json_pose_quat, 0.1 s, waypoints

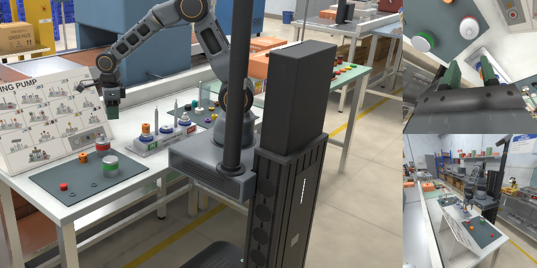R 414 238 164, 0 -1 -100, 85 -53 1, 42. Base. Camera -704 1056 730, 59 -69 -43, -75 -66 4
{"arm": {"position": [0.414, 0.238, 0.164], "rotation": [0.004, 0.874, 0.487, -0.001], "gripper": 0.042}, "base": [0.000, 0.000, 0.000]}

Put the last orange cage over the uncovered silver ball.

{"arm": {"position": [0.434, 0.317, 0.125], "rotation": [0.001, 0.880, 0.475, -0.001]}}
